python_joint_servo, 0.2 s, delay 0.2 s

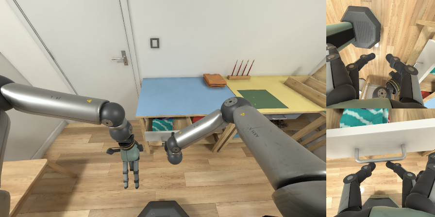R joints 83 11 -131 106 -51 -61 -88, 524 -64 705, 70 0 -72, 0 -100 0, 24, tips 0 -21 145, 23 102 129, 0 20 147, -23 99 132. L joints 104 36 -113 134 -66 4 5, 344 122 856, -11 -8 -99, 99 -1 -11, 24, tips 0 22 145, 23 -100 131, 0 -20 147, -23 -102 129. Torso joints 677. Base. Camera 137 -2 1408, 73 -2 -69, -3 -100 0
right.servo_j([1.452, 0.185, -2.291, 1.847, -0.899, -1.072, -1.530])
right.gripper.move(0.024)
right.move_thumb(0.000, -0.021, 0.145)
right.move_index(0.023, 0.102, 0.129)
right.move_middle(0.000, 0.020, 0.147)
right.move_ring(-0.023, 0.099, 0.132)
left.servo_j([1.821, 0.626, -1.967, 2.332, -1.160, 0.076, 0.088])
left.gripper.move(0.024)
left.move_thumb(0.000, 0.022, 0.145)
left.move_index(0.023, -0.100, 0.131)
left.move_middle(0.000, -0.020, 0.147)
left.move_ring(-0.023, -0.102, 0.129)
torso.move(0.677)
base.move(0.000, 0.000, 0.000)

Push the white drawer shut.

right.servo_j([1.448, 0.218, -2.299, 1.750, -0.688, -1.067, -1.757])
right.gripper.move(0.025)
right.move_thumb(0.000, -0.022, 0.145)
right.move_ring(-0.023, 0.103, 0.128)
left.servo_j([1.819, 0.626, -1.967, 2.332, -1.159, 0.075, 0.088])
left.move_index(0.023, -0.103, 0.128)
